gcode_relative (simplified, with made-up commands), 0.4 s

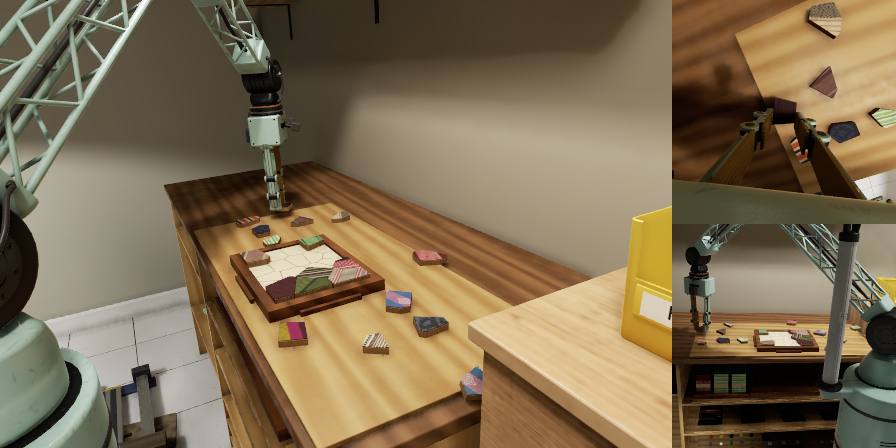R 591 698 861, 0 0 -100, -48 -88 0, 43. Base. Camera 236 -559 1230, 37 87 -33, 91 -41 -7

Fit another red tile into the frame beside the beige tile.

G91 G1 X-18.9 Y-62.7 Z21.1 A0.2 B0.2 C21.9 S33.1
